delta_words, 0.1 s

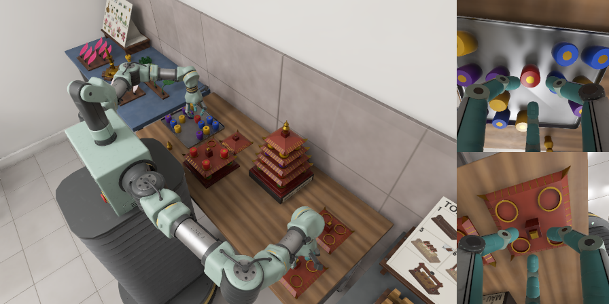R 183 1031 440, -1 100 0, -99 0 12, 46, tips 0 -31 146, 27 15 146, -26 15 146. L -238 1043 1267, 0 100 0, 96 0 -28, 41, tips 0 29 146, 25 -15 146, -25 -14 147. Base. Camera 1118, -4 73 68, 100 6 0

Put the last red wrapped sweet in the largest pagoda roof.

R right 0 open 1t500500500i500500500m500499500 L down 4 away 5 cw 1 open 1t500500500i500500500m500500500 B500500500
